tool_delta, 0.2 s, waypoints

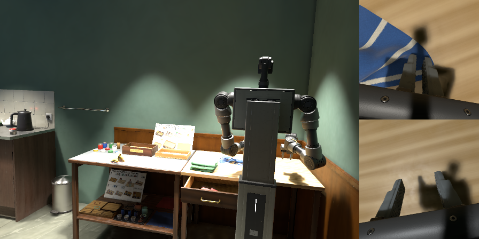R 870 502 1932, 12 88 46, 97 0 -25, 48. L 645 589 2070, 22 92 31, 67 9 -74, 11. Base. Camera 1423, 0 12 99, 100 -3 0

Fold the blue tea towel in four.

R500500500 L502475470502499505508 B500500500
